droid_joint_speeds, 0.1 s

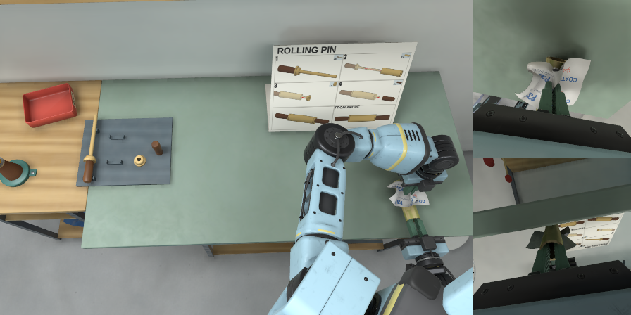R joints 19 6 -46 97 -5 -17 10, 435 96 42, 71 67 -19, -69 72 -6, 11. L joints 88 31 -91 83 88 -78 -86, 492 148 60, -13 -14 -98, 69 -73 1, 3. Torso joints 490. Base. Camera -76 362 1097, 29 23 -93, 63 -78 0

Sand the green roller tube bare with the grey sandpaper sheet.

[-0.02, -0.01, 0.00, 0.02, -0.10, -0.04, -0.08, 0.80, -0.01, -0.06, -0.01, 0.61, -0.16, -0.02, 0.68, 0.94, 0.000, 0.000, 0.000, 0.00]
